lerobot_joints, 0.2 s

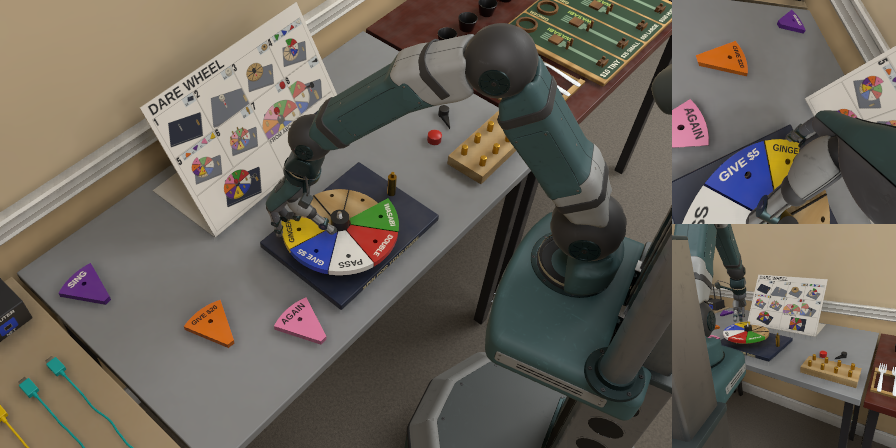R joints -11 27 108 32 1, 528 108 93, -41 -7 -91, 89 16 -42, 71, tips 15 -12 123, 16 104 124, 7 44 74. Torso joints 566. Base. Camera 52 850 1224, 30 -54 -78, -88 -47 -1
{"j1.pos": -11.0, "j2.pos": 26.9, "j3.pos": 108.4, "j4.pos": 32.4, "j5.pos": 1.0, "grip.pos": 74, "thumb_x.pos": 15.1, "thumb_y.pos": -12.4, "thumb_z.pos": 123.0, "index_x.pos": 16.4, "index_y.pos": 104.2, "index_z.pos": 124.3, "middle_x.pos": 6.6, "middle_y.pos": 43.5, "middle_z.pos": 73.8, "t1.pos": 566.3, "forward.pos": 0.0, "left.pos": 0.0, "turn_left.pos": 0.0}

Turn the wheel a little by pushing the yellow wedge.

{"j1.pos": -11.3, "j2.pos": 27.4, "j3.pos": 107.1, "j4.pos": 33.3, "j5.pos": 1.4, "grip.pos": 70, "thumb_x.pos": 15.1, "thumb_y.pos": -11.6, "thumb_z.pos": 123.2, "index_x.pos": 14.3, "index_y.pos": 99.1, "index_z.pos": 125.6, "middle_x.pos": 6.6, "middle_y.pos": 43.7, "middle_z.pos": 73.2, "t1.pos": 566.3, "forward.pos": 0.0, "left.pos": 0.0, "turn_left.pos": 0.0}
